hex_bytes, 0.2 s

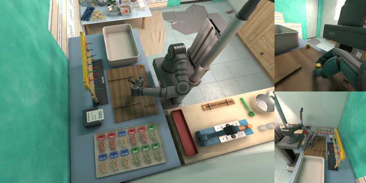R 41 975 591, -30 76 57, 84 -7 54, 15, tips 13 24 104, 18 52 105, 3 52 105. Base. Camera 1001, 3 90 44, 100 -3 0

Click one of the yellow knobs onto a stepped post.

800800800800800800FE98017F48047FA7EB7F78067F2801800800800
